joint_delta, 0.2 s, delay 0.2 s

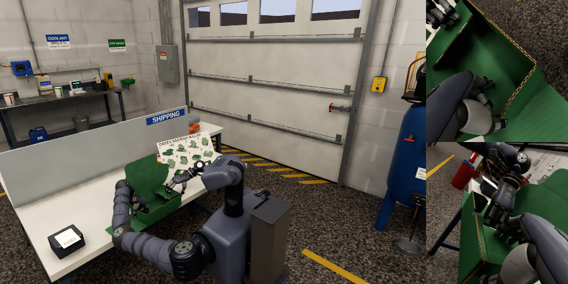R joints 54 33 -30 82 97 -74 -46, 605 -125 877, 12 42 -90, 24 87 44, 67, tips 15 5 124, 22 88 125, 4 87 125, -12 89 122, -27 91 108. L joints 79 16 -62 53 85 -87 -61, 655 94 826, 10 21 -97, 3 98 22, 26, tips 14 -34 126, 19 -106 124, 5 -45 104, -13 -107 121, -29 -105 102. Torso joints 528. Base. Camera -471 621 1739, 65 -65 -38, -71 -70 -2

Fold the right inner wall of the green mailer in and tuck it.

R543465485417522442433501t500500500i499501500m500501500r500500500l500500500 L496492488487488502495484t501474491i502500501m500506496r500500500l500499499 T499 B500500500
